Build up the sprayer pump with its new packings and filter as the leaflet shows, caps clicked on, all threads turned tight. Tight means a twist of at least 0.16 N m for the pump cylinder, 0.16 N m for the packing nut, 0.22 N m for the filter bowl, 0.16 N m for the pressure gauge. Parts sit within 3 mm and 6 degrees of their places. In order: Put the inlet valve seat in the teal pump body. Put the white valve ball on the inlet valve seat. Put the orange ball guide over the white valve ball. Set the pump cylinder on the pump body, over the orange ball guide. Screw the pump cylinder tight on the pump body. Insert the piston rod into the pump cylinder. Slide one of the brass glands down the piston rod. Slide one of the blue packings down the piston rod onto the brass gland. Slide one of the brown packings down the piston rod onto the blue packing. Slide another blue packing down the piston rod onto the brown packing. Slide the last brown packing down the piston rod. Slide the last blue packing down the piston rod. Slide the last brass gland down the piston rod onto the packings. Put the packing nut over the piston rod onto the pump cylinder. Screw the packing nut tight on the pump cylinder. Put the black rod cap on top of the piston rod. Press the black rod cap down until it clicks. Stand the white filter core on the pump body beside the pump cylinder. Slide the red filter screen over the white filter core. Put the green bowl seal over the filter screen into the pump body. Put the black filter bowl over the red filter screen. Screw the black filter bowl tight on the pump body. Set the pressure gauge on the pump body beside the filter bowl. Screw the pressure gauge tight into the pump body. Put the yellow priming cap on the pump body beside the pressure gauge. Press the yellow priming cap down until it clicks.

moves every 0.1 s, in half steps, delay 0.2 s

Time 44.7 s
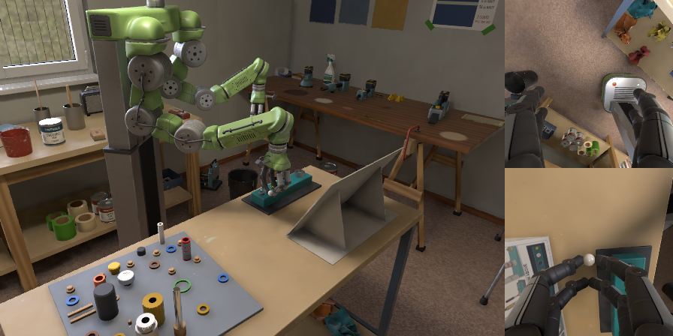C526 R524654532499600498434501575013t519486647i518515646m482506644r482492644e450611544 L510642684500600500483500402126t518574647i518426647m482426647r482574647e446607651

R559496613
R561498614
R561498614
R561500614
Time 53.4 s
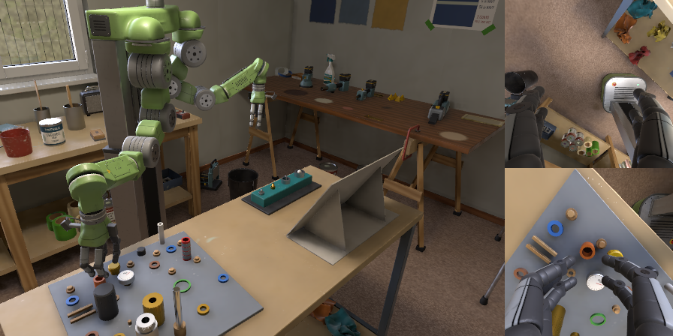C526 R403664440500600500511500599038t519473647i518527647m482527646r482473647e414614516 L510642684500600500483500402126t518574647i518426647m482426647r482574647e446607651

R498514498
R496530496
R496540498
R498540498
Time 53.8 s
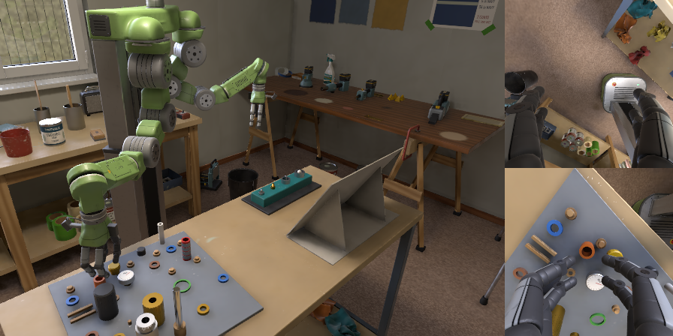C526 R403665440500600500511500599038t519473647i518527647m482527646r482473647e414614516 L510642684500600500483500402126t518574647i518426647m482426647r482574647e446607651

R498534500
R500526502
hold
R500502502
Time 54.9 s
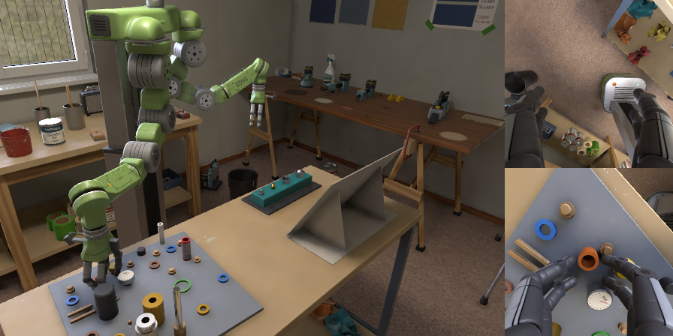C526 R403675440500600500511500599038t519473647i518526646m482527646r482473647e414618516 L510642684500600500483500402126t518574647i518426647m482426647r482574647e446607651

R498500502t500506500i500494500m500495500r500505500
Rt500503499i500496499m500498499r500503499
Rt500507497i500489496m500494497r500509497
Rt500511495i500483493m500488495r500514494
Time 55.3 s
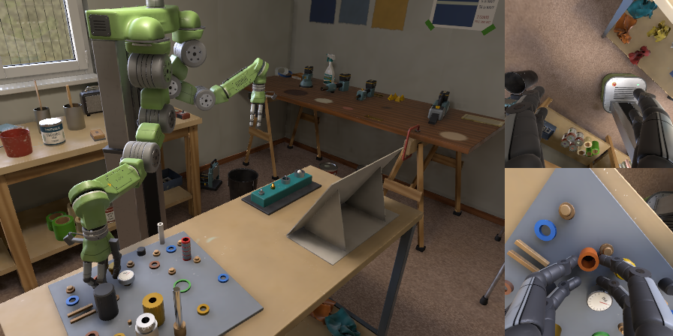C526 R403675440500600500511500599027t519479647i518521647m482518647r482480647e414618516 L510642684500600500483500402126t518574647i518426647m482426647r482574647e446607651

Rt500512496i500481493m500487495r500514495
Rt500513496
hold
Rm500497499
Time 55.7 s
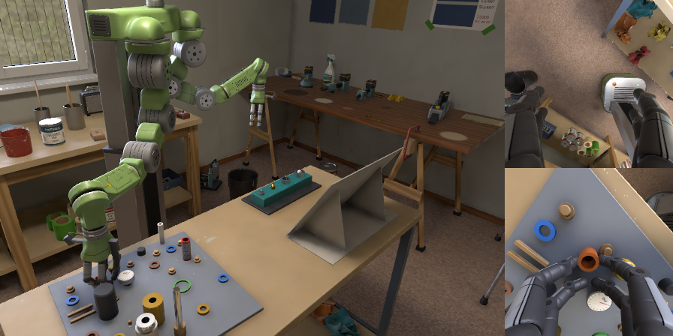C526 R403675440500600500511500599024t519480646i518520646m482509642r482492642e414618516 L510642684500600500483500402126t518574647i518426647m482426647r482574647e446607651

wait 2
Rt500511496i500484495m500498500r500501500
Rm500499500
hold
Rt500510497i500485495m500499500r500501500
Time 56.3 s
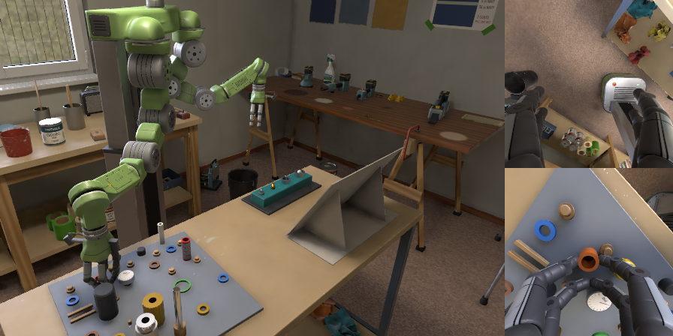C526 R403675440500600500511500599024t519480647i518520646m482507642r482494642e414618516 L510642684500600500483500402126t518574647i518426647m482426647r482574647e446607651

Rm500499500r500499500
R500486502i500486496m500501500
R500466502t500509497i500487496
R514444505r500499500
R537428511i500487496
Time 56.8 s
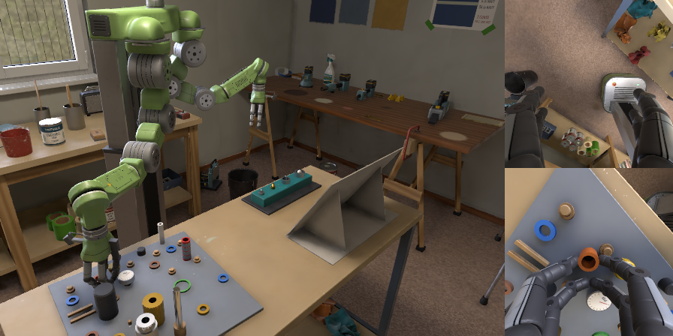C526 R403674440500600500511500599024t519480647i518520647m482508643r482493643e414618516 L510642684500600500483500402126t518574647i518426647m482426647r482574647e446607651

R569428520
R596440530
R615454540
R621466544i500486495r500501500
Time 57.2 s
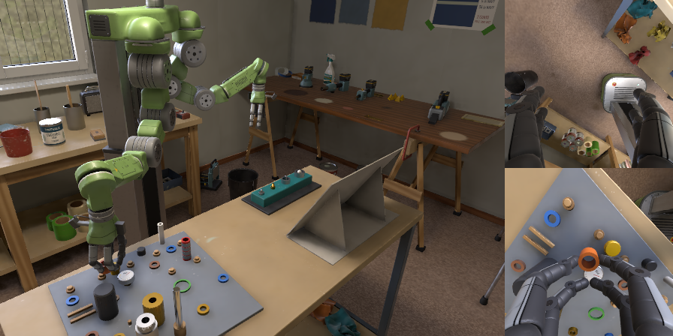C526 R410661442500600499511501599024t519480647i518520647m482508643r482492643e416614517 L510642684500600500483500402126t518574647i518426647m482426647r482574647e446607651

R620472546
R620478550
R620480554
R617484558
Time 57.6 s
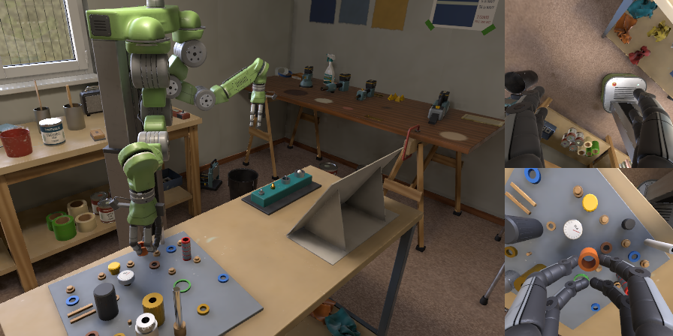C526 R435653450500600499511501599024t519480647i518520647m482508643r482492643e423612524 L510642684500600500483500402126t518574647i518426647m482426647r482574647e446607651

R615486562
R615488566
R613488568
R610490572500498498500
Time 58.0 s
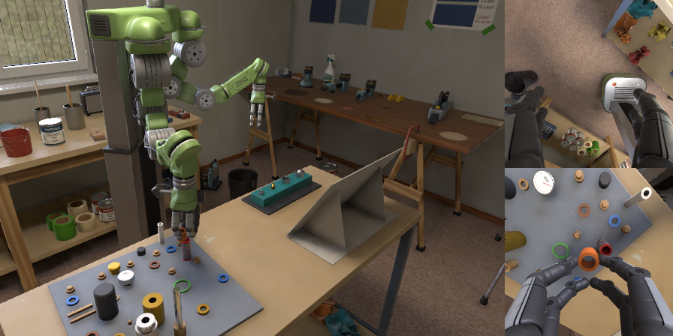C526 R459650462500600499511501599024t519480647i518520647m482509643r482493643e428612528 L510642684500600500483500402126t518574647i518426647m482426647r482574647e446607651

R608492575
R606492579
R601494583502500498500
R599496589
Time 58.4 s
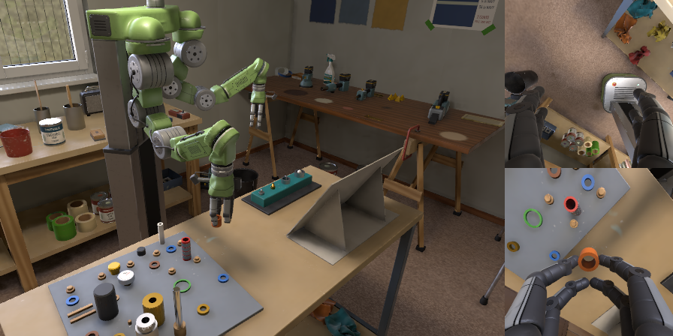C526 R480648475500600499510501599024t519480647i518520647m482509643r482493643e434612531 L510642684500600500483500402126t518574647i518426647m482426647r482574647e446607651

R595496590
R593496592
R590498596
R588498600
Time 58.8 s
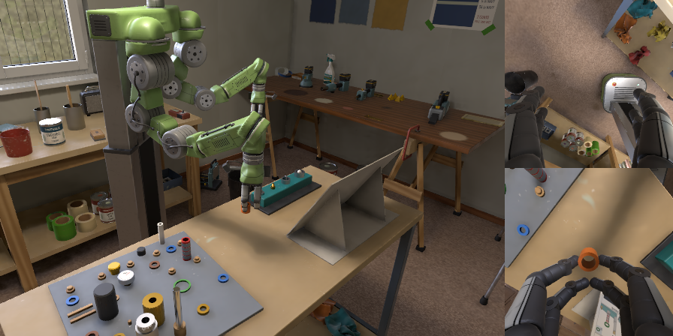C526 R504647495499600499510501599024t519480647i518520647m482509643r482493643e443612533 L510642684500600500483500402126t518574647i518426647m482426647r482574647e446607651

R584498603
R579500607502498498500
R575502609
R573502611
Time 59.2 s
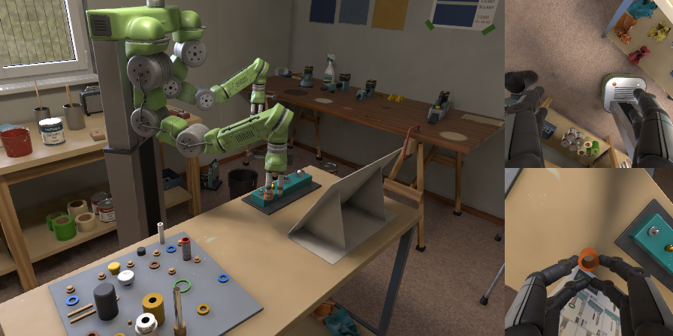C526 R522647515500600499510501599024t519480647i518520647m482509643r482493643e454612537 L510642684500600500483500402126t518574647i518426647m482426647r482574647e446607651

R569502612
R565502614500500498500
R560502616
R558504619
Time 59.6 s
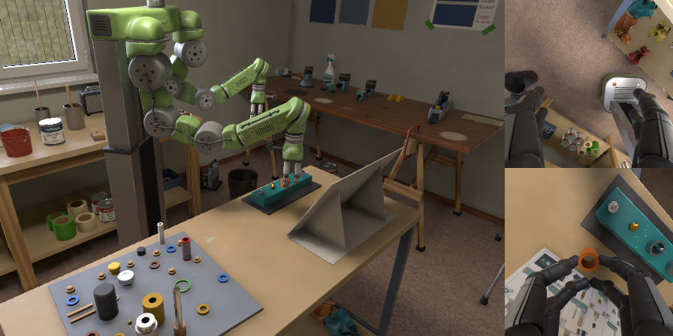C526 R538647539499600500509500600024t519480647i518520647m482509643r482493643e466612545 L510642684500600500483500402126t518574647i518426647m482426647r482574647e446607651

R554506619
R552508621
R546508618
R541510610502498498500
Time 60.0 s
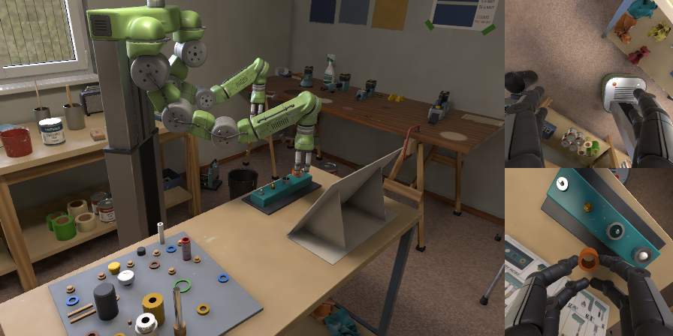C526 R550649563499600499509501600024t519480647i518520647m482509643r482493643e478610555 L510642685500600500483500402126t518574647i518426647m482426647r482574647e446607651

R530512591
R519514564
R509510535
R503504512
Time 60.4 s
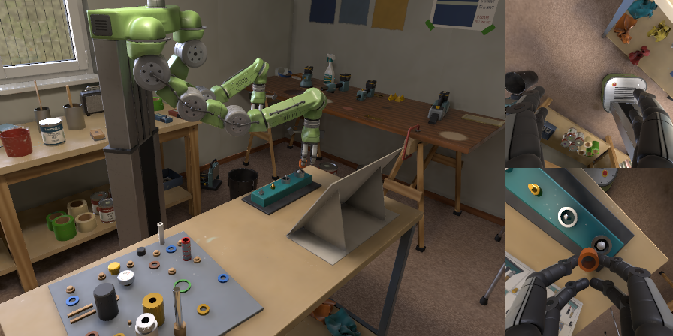C526 R559651586499600499508501600024t519480647i518520647m482509643r482493643e486603567 L510642685500600500483500402126t518574647i518426647m482426647r482574647e446607651

hold
hold
hold
Ri500487496
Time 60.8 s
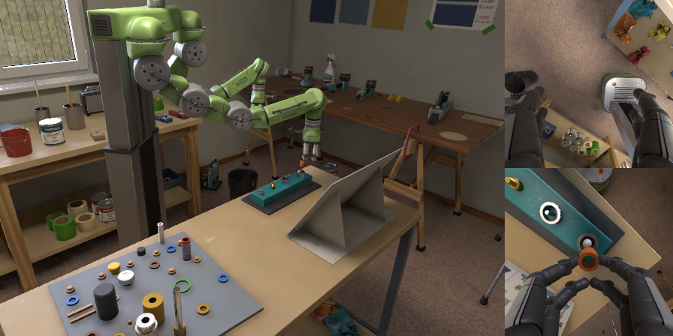C526 R561653591500600500508500600024t519480647i518520647m482509643r482493643e487601569 L510642685500600500483500402126t518574647i518426647m482426647r482574647e446607651

hold
R496498496
hold
hold
Re496474498
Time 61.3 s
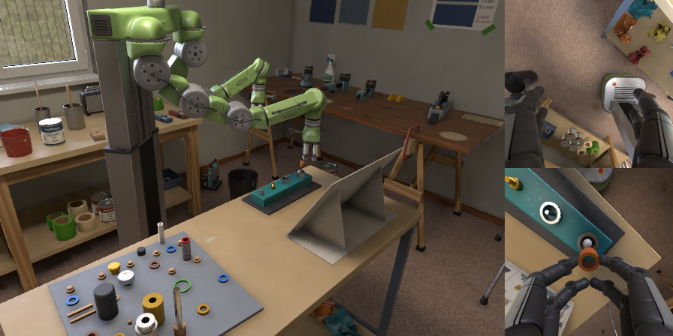C526 R561653591500600500508500600024t519480647i518520647m482509643r482493643e487601569 L510642685500600500483500402126t518574647i518426647m482426647r482574647e446607651

Re496474498
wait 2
R492502497504500498500
R488508497510500499500
R484514497514500499500
R482516494516500497500
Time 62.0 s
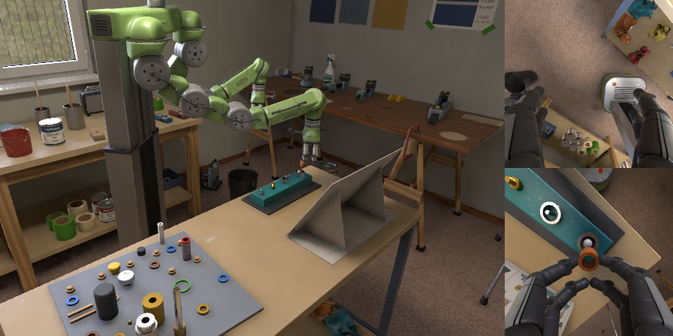C526 R560653591500600501508499600024t519480647i518520647m482509643r482493643e486602568 L510642685500600500483500402126t518574647i518426647m482426647r482574647e446607651

R484518497514500499500
R488518499510500499500
R494516497506500499500
R494516497
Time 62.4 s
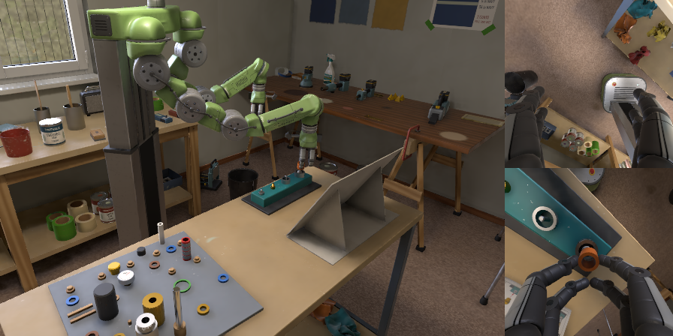C526 R558656590501599510508490599024t519480647i518520647m482509643r482493643e483608565 L510642685500600500483500402126t518574647i518426647m482426647r482574647e446607651

R498508498
R498506498
R496502496
R497500492
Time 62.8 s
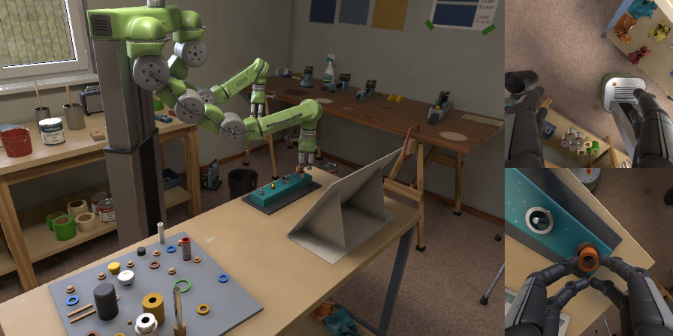C526 R557660591502599514508486599024t519480647i518520647m482509643r482493643e482610564 L510642685500600500483500402126t518574647i518426647m482426647r482574647e446607651

R497500490
R497500490
R496500496494500501500
R498500500486500501500
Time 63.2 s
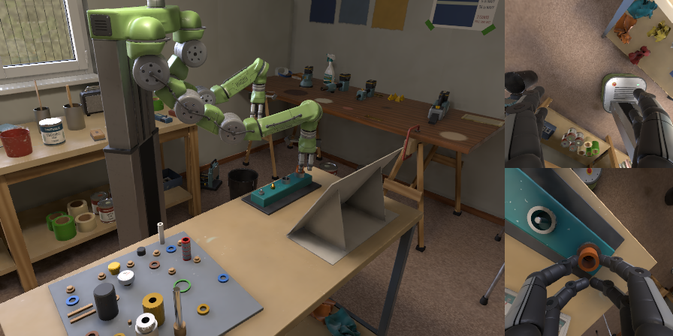C526 R557660590502599514508486599024t519480647i518520647m482509643r482493643e481610563 L510642685500600500483500402126t518574647i518426647m482426647r482574647e446607651

R497500506480500500500
R497500506480500500500t500507497i500487496m500501500r500499500
R497504506488500501500
R500504504
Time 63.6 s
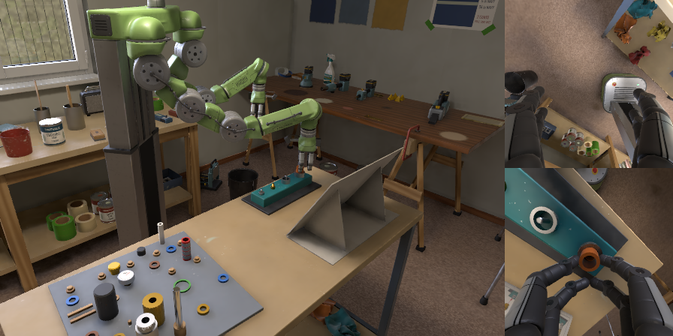C526 R557661590501600506509494599024t519481647i518521647m482509643r482493643e482609566 L510642685500600500483500402126t518574647i518426647m482426647r482574647e446607651

R498506502t500510497i500484495m500498500r500501500
R496504500500500500500t500512496i500482494m500495499r500504499
Ri500481493m500495498r500505498
Ri500483494r500503499
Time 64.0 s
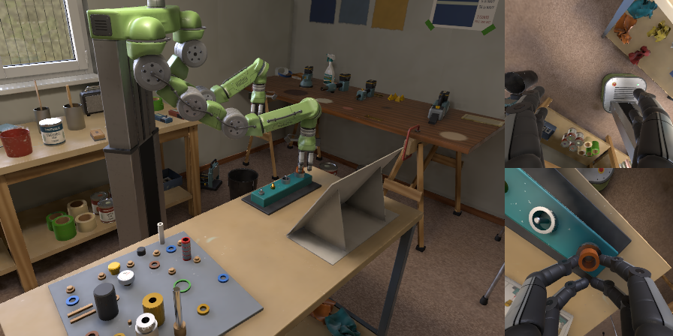C526 R557662591500600500509500600024t519480646i518521647m482509643r482492643e483607568 L510642685500600500483500402126t518574647i518426647m482426647r482574647e446607651

R498498498t500511496i500484494m500499499r500501499
Rt500510496i500485495m500501500
Rt500507497i500489497r500499500
Rt500503499i500496499m500499500r500500501
Rt500499500i500501500m500499500r500500501
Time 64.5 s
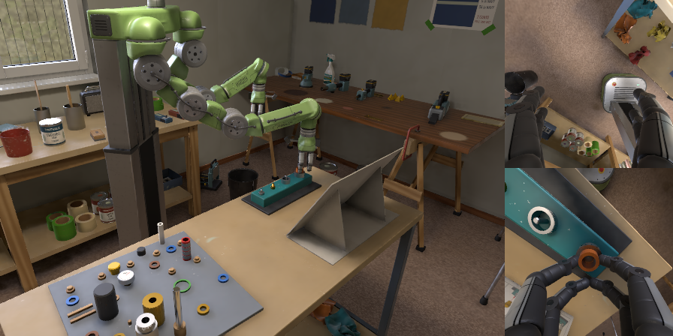C526 R557662591500600500509500600024t519480646i518520647m482508642r482493642e483607568 L510642685500600500483500402126t518574647i518426647m482426647r482574647e446607651

Rt500499500i500501500m500501500r500499500
Rt500498500i500502500m500502500r500498500
Rt500498500i500502500m500503500r500497500
Rt500495500i500505500m500509501r500491501
Rt500496500i500503500m500512503r500487503
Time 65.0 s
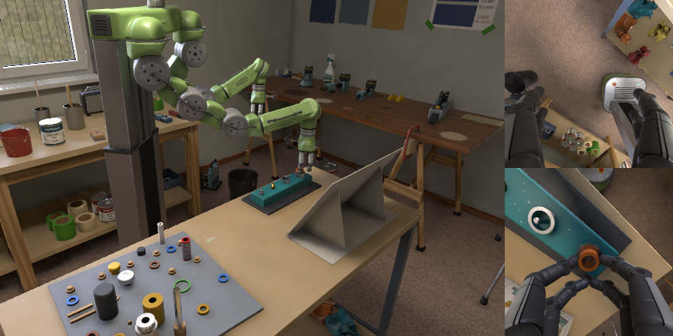C526 R557662591500600500509500600028t519478647i518522647m482508642r482492643e483607568 L510642685500600500483500402126t518574647i518426647m482426647r482574647e446607651

Rt500498500m500512503r500487503
Ri500500499m500509503r500491502
Rr500495501
Rm500503501r500497501
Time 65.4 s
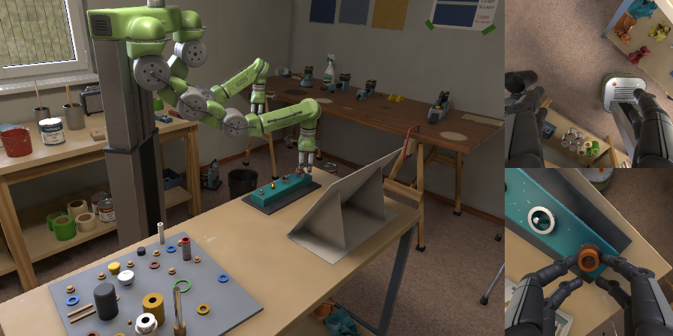C526 R557662591500600500509500600036t519474647i518526647m482519645r482480645e483607568 L510642685500600500483500402126t518574647i518426647m482426647r482574647e446607651

hold
hold
R496476500t500495500i500506500m500507500r500494500
R496452496r500494500
R490440475
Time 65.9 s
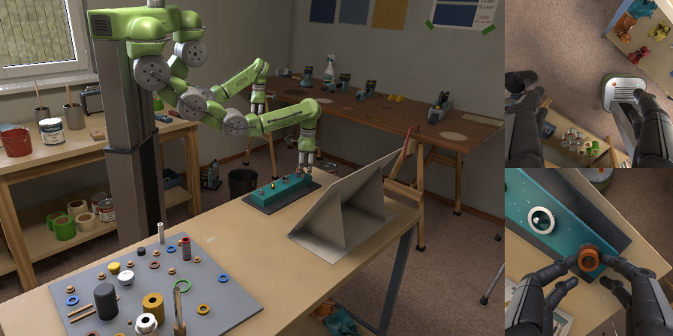C526 R557662591500600500509500600036t519474647i518526646m482525646r482475647e483607568 L510642685500600500483500402126t518574647i518426647m482426647r482574647e446607651

R479444446500498500500m500502500
R465454413500492500500
R455466388500486502500
R448476375500484502500
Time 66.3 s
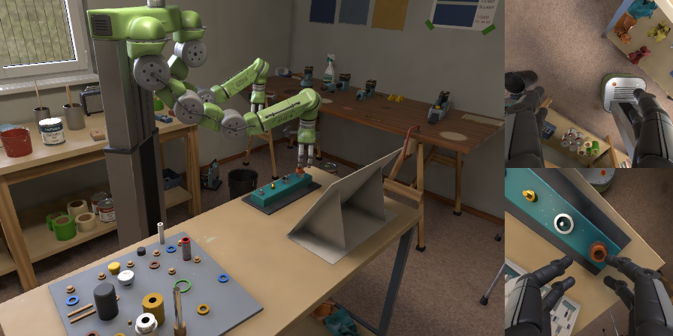C526 R555652586501600500508500600046t519469647i518531646m482531647r482470647e482608566 L510642685500600500483500402126t518574647i518426647m482426647r482574647e446607651

R446480375498484502500
R442482375498486502500
R440484376498486502500
R436488378500484502500
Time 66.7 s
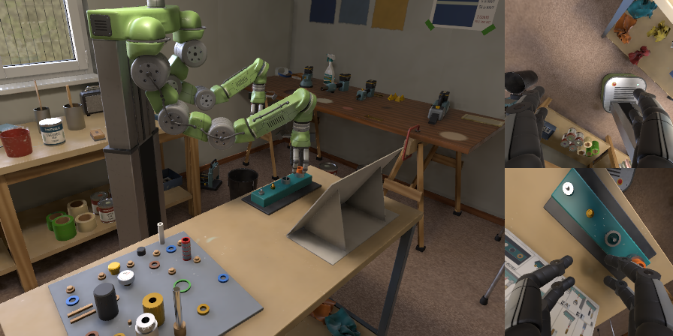C526 R545646559501600500496500600046t519469647i518531646m482531647r482469647e473612554 L510642684500600500483500402126t518574647i518426647m482426647r482574647e446607651

R434490380500484502500
R430490380498484502500
R428490381498484502500
R426492383498484502500
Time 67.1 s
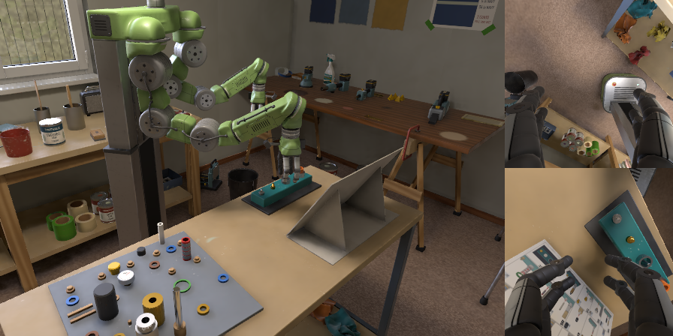C526 R532643534501600501486499599046t519469647i518531646m482531647r482469647e461609544 L510642685500600500483500402126t518574647i518426647m482426647r482574647e446607651

R423494385498486502500
R419494387498486502500
R417494389500484502500
R415496392500484502500
